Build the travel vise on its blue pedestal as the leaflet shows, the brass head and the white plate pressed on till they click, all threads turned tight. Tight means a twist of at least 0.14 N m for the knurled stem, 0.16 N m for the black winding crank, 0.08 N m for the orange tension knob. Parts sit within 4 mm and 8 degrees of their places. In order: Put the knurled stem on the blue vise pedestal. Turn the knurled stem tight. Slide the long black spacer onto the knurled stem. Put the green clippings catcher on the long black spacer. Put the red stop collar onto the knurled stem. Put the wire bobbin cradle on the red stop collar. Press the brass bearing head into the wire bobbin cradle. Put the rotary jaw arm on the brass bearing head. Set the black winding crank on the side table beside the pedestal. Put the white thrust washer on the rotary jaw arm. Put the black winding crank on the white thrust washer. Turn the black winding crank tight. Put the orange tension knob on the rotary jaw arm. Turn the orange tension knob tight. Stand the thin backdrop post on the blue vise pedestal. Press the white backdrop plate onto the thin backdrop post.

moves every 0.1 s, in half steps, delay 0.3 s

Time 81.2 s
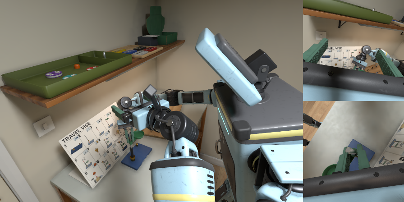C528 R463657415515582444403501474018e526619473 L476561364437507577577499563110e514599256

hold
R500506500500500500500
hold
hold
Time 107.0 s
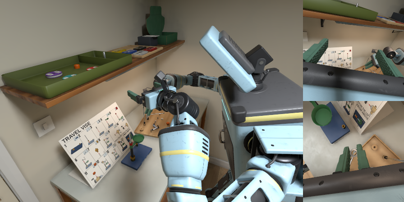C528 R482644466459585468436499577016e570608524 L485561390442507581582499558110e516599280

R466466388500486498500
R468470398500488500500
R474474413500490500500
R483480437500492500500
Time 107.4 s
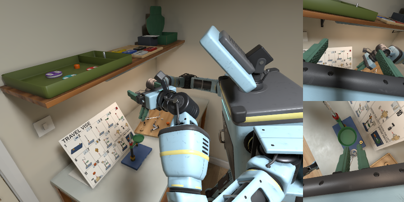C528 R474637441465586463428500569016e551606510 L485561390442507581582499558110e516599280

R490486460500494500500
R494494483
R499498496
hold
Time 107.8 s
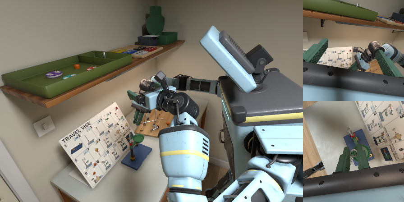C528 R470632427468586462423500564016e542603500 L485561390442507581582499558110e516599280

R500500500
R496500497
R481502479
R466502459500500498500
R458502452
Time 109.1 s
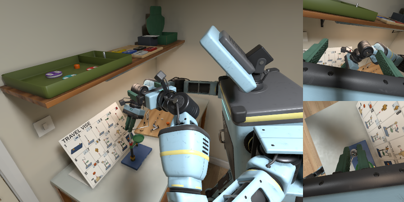C528 R461634416468587461423501564016e535603487 L485561390442507581582499558110e516599280

hold
R500500500
hold
R500506500
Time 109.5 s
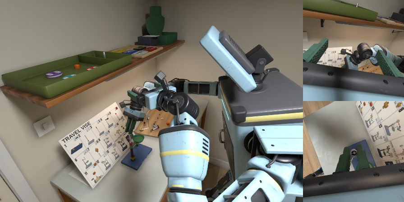C528 R461637416468586461423501564016e535604487 L485561390442507581582499558110e516599280

R500526500
R500548500
R500556500
R502552500
R500540500
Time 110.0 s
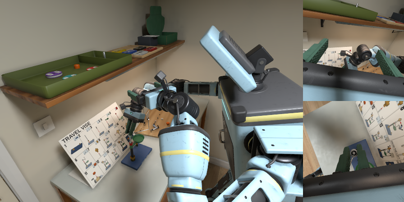C528 R461643416469587461423501564016e535607487 L485561390442507581582499558110e516599280

R500530500
R500516500
hold
hold
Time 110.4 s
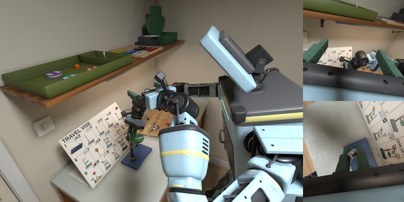C528 R461652416468587461423501564016e536612487 L485561390442507581582499558110e516599280

R502506500500500498516
hold
hold
hold
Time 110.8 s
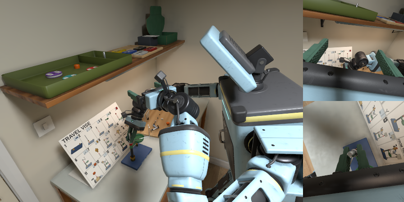C528 R461652416468586461423501564025e537612487 L485561390442507581582499558110e516599280

R502494502
R508470513e504478517
R520448529500498500500
R536450556496492499500
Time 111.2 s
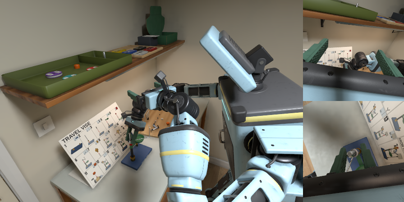C528 R461652416469587461423501564032e537612487 L485561390442507581582499558110e516599280

R551468580492484497500
R557484597490480497500
R562494604488478498515
R566498602486478500500
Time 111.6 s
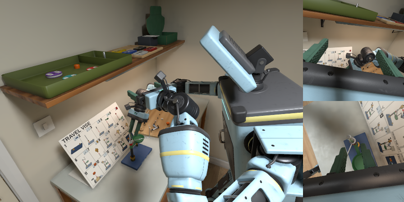C528 R468643427472586457420503559032e543608499 L485561390442507581582499558110e516599280

R571500599488478502500
R575510594487482504500
R578522590487484504500
R575542584489488506500
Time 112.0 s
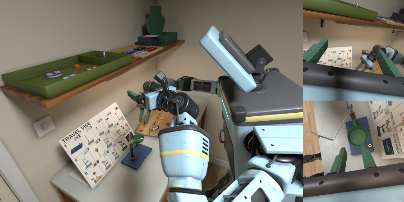C528 R483642449479581445411507545035e560612517 L485561390442507581582499558110e516599280

R568562572493490507500
R562582563495492507500
R557590557495494507500
R553592550495496507500
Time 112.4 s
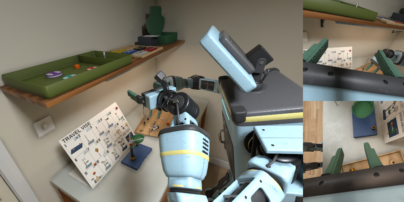C528 R499651467480576437407506536047e582615528 L485561390442507581582499558110e516599280

R548584545495498507500
R537566536497498506500
R525548526499498504500
R512526512
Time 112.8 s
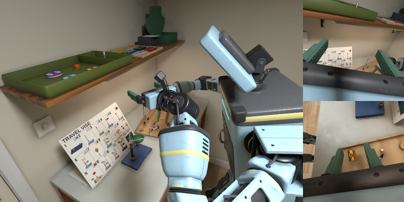C528 R511670478478572434406502533047e597618531 L485561390442507581582499558110e516599280

hold
hold
R498518486e488504498
R494536471500498500500
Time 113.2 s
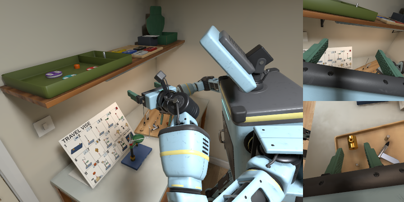C528 R514676482477571433405500532047e601619532 L485561390442507581582499558110e516599280

R492538469
R492532473
R494528475
R493524477
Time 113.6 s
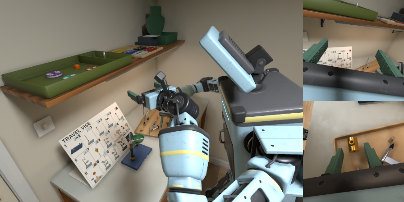C528 R513682477478571433405500531047e598622531 L485561390442507581582499558110e516599280

R496514485
hold
hold
R502500500498500500460
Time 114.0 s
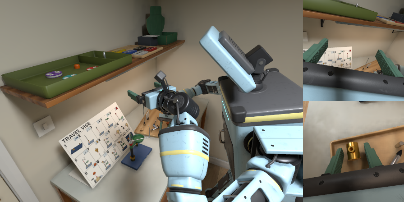C528 R512687472478571433405500531047e595625529 L485561390442507581582499558110e516599280

R500500500498500500460
R500500500500500500461
R500500500
hold
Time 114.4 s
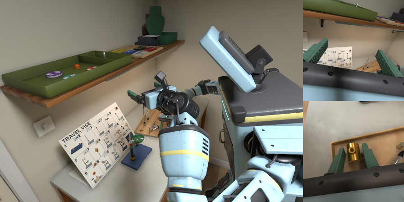C528 R512687472478570432405500531026e595625529 L485561390442507581582499558110e516599280

hold
R500480500
R500458500
R500450500
R500458500
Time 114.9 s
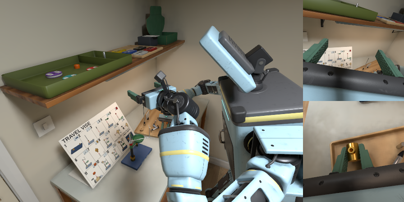C528 R512686472478571433405500531026e595624529 L485561390442507581582499558110e516599280

R500476500
hold
hold
hold
